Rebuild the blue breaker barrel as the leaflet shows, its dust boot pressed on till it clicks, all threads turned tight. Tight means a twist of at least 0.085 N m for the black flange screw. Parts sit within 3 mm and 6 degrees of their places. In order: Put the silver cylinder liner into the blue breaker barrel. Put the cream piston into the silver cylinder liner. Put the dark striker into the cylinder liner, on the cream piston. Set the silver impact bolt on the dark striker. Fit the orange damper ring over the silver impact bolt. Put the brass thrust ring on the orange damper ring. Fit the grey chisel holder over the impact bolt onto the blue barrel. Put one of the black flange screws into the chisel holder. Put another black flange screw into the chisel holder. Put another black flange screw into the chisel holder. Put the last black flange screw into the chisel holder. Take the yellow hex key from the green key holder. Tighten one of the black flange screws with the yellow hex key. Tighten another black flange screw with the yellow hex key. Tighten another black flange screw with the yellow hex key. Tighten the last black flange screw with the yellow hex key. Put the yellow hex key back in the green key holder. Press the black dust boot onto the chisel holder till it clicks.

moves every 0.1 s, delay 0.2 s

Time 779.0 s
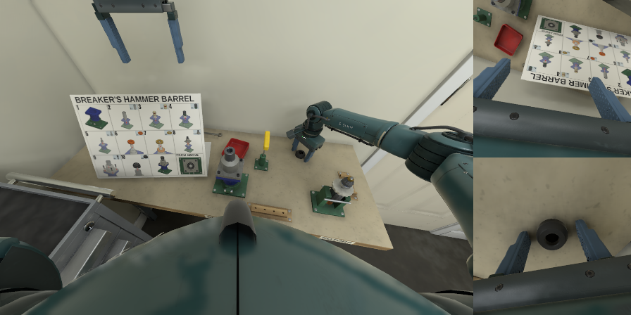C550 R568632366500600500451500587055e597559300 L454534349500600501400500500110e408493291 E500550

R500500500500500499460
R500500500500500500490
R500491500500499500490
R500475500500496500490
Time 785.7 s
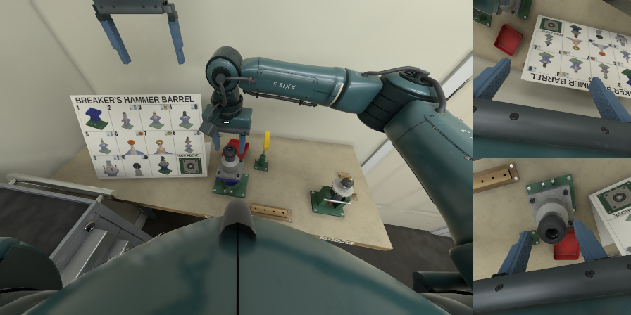C550 R495582330500600500402500519059e567536314 L454534349500600501400500500110e408494291 E500550

R529482501
R538482500
R540485500e537491489
R534489500e530485489
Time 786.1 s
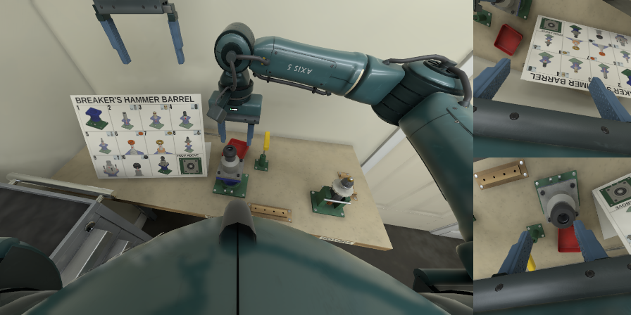C550 R506574330500600500402500519059e577533312 L454534349500600501400500500110e408494291 E500550

R526493500e524488490
R515496500
hold
hold
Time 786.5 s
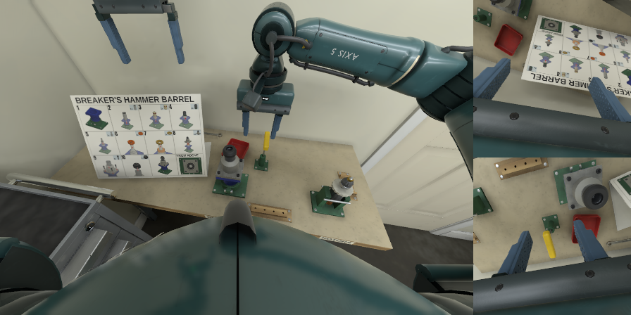C550 R517570330500600500402500518059e587529308 L454534349500600501400500500110e408494291 E500550

hold
hold
hold
hold
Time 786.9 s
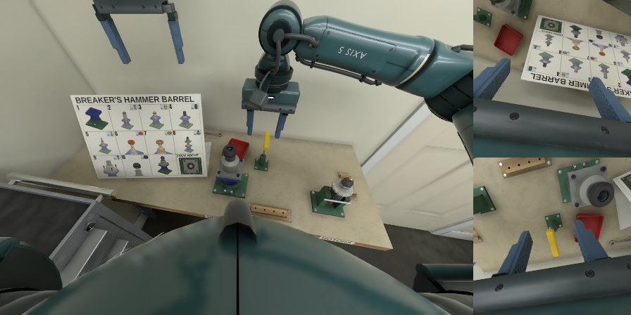C550 R517570330500600500402500518059e587529308 L454534349500600501400500500110e408494291 E500550

hold
hold
hold
hold
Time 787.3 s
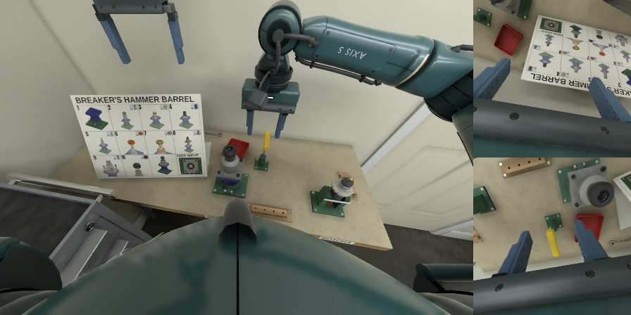C550 R517570330500600500402500518059e587529308 L454534349500600501400500500110e408494291 E500550

hold
hold
hold
hold
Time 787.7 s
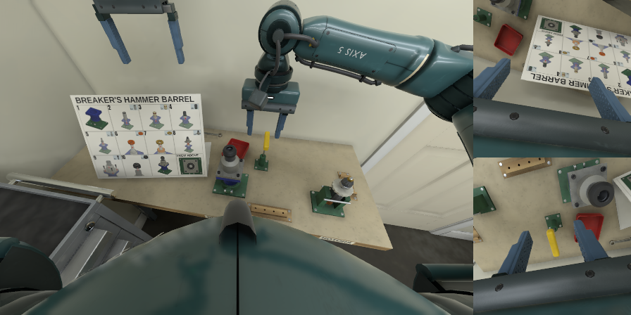C550 R517570330500600500402500518059e587529308 L454534349500600501400500500110e408494291 E500550

done
